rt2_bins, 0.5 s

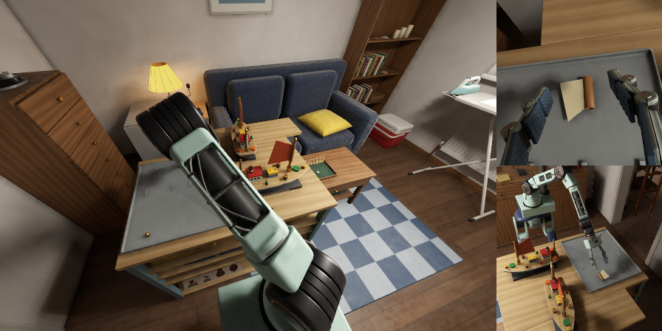R 736 239 938, 68 10 -73, 16 -99 1, 76. Base. Head -16 45. Camera -2 113 1533, 68 -19 -71, -27 -96 0

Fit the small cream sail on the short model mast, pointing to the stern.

0 144 141 93 134 91 101 115 128 128 128 128 128
